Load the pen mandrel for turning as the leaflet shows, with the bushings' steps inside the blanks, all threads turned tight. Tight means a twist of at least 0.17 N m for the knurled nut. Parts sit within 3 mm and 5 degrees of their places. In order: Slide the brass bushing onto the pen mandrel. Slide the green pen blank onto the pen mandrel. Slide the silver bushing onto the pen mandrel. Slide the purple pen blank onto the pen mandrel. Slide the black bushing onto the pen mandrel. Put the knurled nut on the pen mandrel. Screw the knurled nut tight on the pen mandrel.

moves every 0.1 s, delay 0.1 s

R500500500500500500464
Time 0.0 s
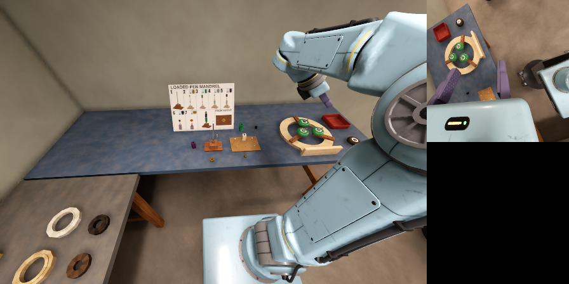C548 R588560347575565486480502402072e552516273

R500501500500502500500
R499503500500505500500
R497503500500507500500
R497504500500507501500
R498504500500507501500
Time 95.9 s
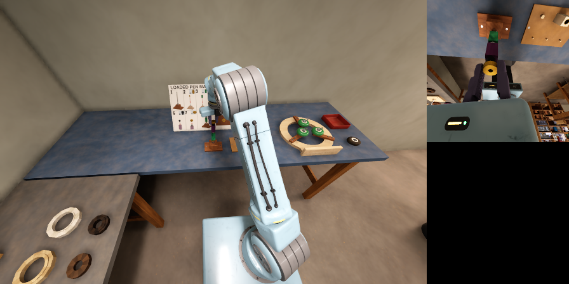C548 R500620397500600500593500536023e512539323

hold
hold
R500500499500510500500
R500500498500518500500
R500500499500514500500
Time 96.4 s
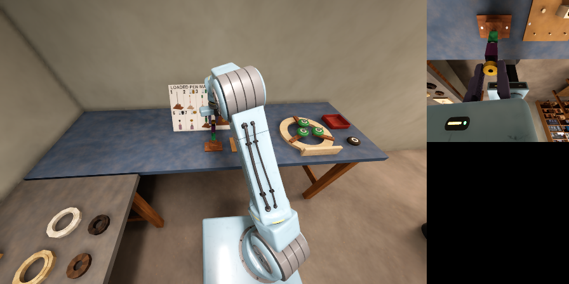C548 R500620397500600500597500525023e512539322

Re502499500
hold
hold
R500500498500514500500
R500500497500526500500e485503494
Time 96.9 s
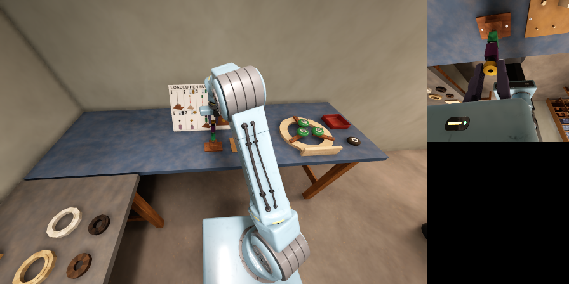C548 R500620397500600500599500515024e512539322

R500500498500520500500
R499500500500507499512
R500500500
Re495501499
R500500500
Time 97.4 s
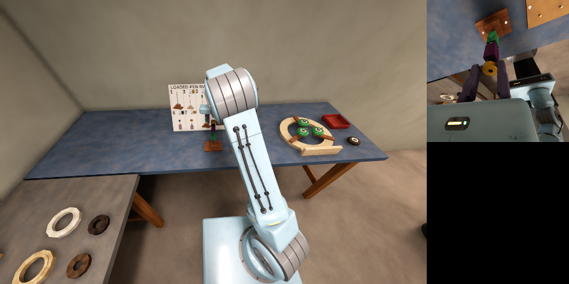C548 R500620396500600500600500492036e507540320

hold
hold
R502493500e497499497
R503484499e496497494
R503474496e500493489
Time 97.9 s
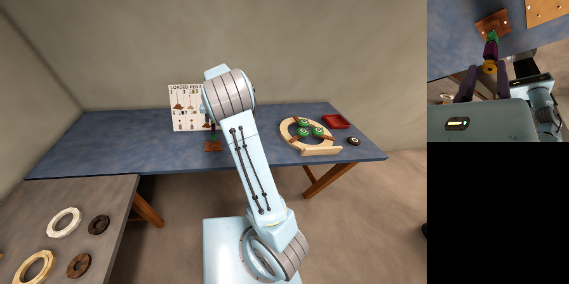C548 R501618396500600500600500493036e506540320

R504469491
R507470479
R509475468
R509482470
R506489480500500500500
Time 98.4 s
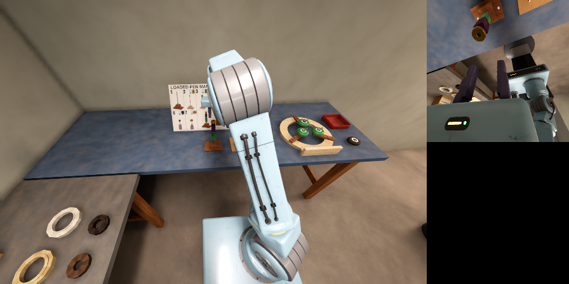C547 R504603386500600500600500493036e509532309

R503496491
hold
hold
R500500500
hold
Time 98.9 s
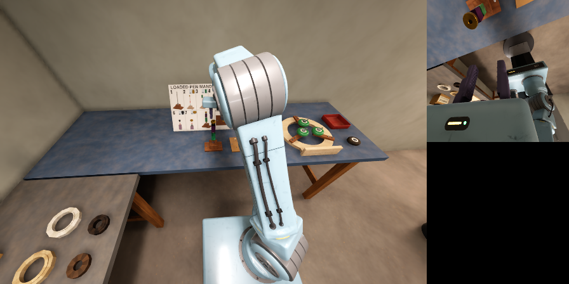C548 R506601382500600500600500493036e512528303

hold
hold
hold
hold
hold
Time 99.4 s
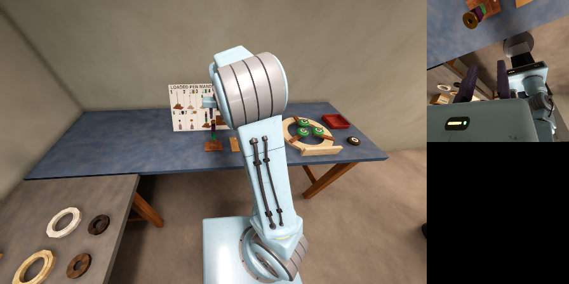C548 R506601382500600500600500493036e512528303

hold
hold
hold
hold
hold
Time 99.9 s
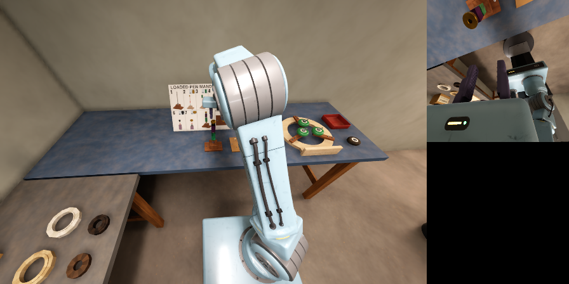C548 R506601382500600500600500493036e512528303

done
